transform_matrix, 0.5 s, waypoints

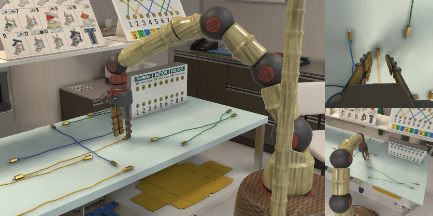R 653 164 858, 0 -9 -100, -100 2 -1, 42. Base. Camera -499 1280 1467, 62 -73 -30, -76 -65 0
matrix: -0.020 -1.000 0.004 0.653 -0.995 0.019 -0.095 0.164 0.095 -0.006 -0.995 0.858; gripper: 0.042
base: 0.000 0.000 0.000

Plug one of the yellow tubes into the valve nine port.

matrix: -0.060 -0.998 -0.001 0.655 -0.994 0.060 -0.096 0.158 0.096 -0.005 -0.995 0.837; gripper: 0.024
